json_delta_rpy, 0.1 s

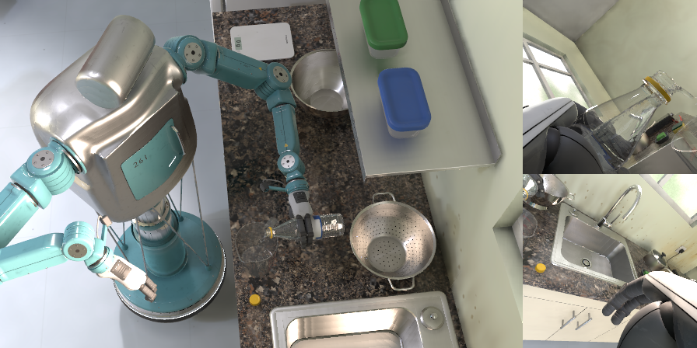R 361 -299 1185, 0 0 -100, 98 18 0, 56, tips 15 11 124, 24 82 125, 6 82 125. L 571 98 1065, 54 -55 -64, -57 32 -76, 23, tips 17 -32 122, 21 -77 124, 4 -63 123. Camera 946 -515 2658, -32 38 -86, 77 63 -1

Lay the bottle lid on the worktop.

{"left": {"position": {"x": 0.0, "y": 0.1, "z": 0.5}, "rotation": {"roll": 0.6, "pitch": -0.6, "yaw": 0.0}, "grip": 0.09}}
